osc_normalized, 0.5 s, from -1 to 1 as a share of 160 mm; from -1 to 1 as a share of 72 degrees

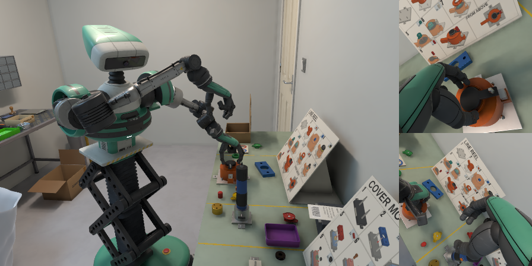R 488 102 343, 0 0 -100, 52 86 0, 38, tips 15 20 124, 24 73 126, 6 74 125, -10 40 66, -21 39 60. L 433 266 83, 1 -2 -100, -73 -69 0, 53, tips 15 -13 124, 24 -80 126, 6 -81 125, -10 -41 63, -22 -40 56. Base. Camera 1037 -684 621, -60 73 -33, 78 62 -5

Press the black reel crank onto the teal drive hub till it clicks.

[0.000, 0.000, 0.000, 0.000, 0.000, 0.000, 0.20, 0.000, 0.000, 0.000, 0.000, 0.000, 0.000, 0.000, 0.000, 0.000, 0.000, 0.000, 0.000, 0.000, 0.000, 0.000, 0.003, -0.006, 0.071, 0.012, 0.014, 0.000, -0.09, 0.000, 0.000, 0.000, 0.000, 0.000, 0.000, 0.000, 0.000, 0.000, 0.000, 0.010, 0.011, -0.002, 0.000, 0.010, 0.000, 0.000, 0.000]
